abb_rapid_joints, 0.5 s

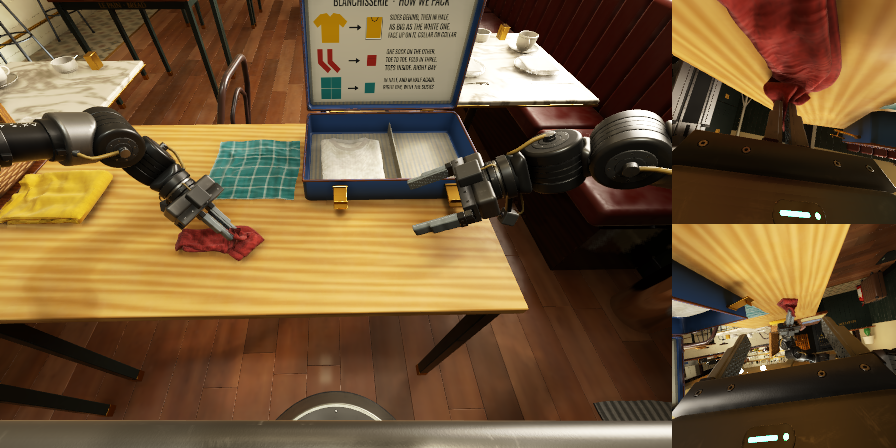R joints 96 58 -107 119 -23 20 73, 476 -149 167, 6 85 -53, -100 7 0, 100. L joints 96 43 -122 87 -41 52 28, 493 229 55, -35 -67 -65, 88 -47 0, 6. Torso joints 650. Base. Head 0 52. Camera 125 0 559, 61 0 -79, 0 -100 0
T_ROB_R: MoveAbsJ [96.4,57.7,-107.2,119.0,-23.5,19.8,73.3], vmax, fine, tool0;
T_ROB_R: g_MoveTo 100.2;
T_ROB_L: MoveAbsJ [95.7,42.6,-122.1,87.0,-41.2,51.8,27.7], vmax, fine, tool0;
T_ROB_L: g_MoveTo 6.1;
Set_torso [650.0];
Set_base [0.0,0.0,0.0];
Set_head [0.1,52.1];

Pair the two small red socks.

T_ROB_R: MoveAbsJ [96.4,57.8,-107.2,119.1,-23.5,19.8,73.3], vmax, fine, tool0;
T_ROB_L: MoveAbsJ [89.1,43.2,-120.6,78.4,-37.5,63.1,25.3], vmax, fine, tool0;
T_ROB_L: g_MoveTo 3.4;
